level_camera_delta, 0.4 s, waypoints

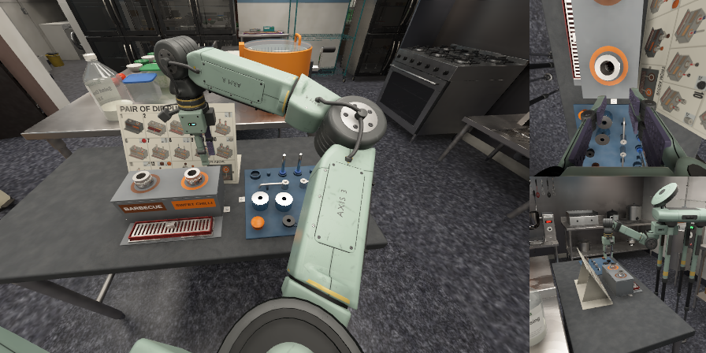R -174 332 441, 0 100 0, -9 0 100, 36. Base. Camera 1335, 0 69 72, 100 0 0

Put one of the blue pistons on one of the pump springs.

R649514576500500500489 B500500500
